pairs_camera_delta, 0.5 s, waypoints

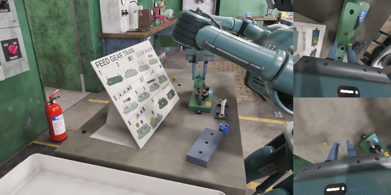R 242 -187 1163, 2 92 39, 64 29 -71, 26. L 216 -85 942, 2 92 38, 97 8 -24, 29. Base. Camera 1274, -2 -92 -39

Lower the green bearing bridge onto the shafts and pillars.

R: position x=+0 y=+0 z=+0 | L: position x=+24 y=+6 z=+24 rotation rx=+0.6 ry=+3.1 rz=+1.1 grip=-29 | base forward=+0 left=+0 turn_left=+0.0
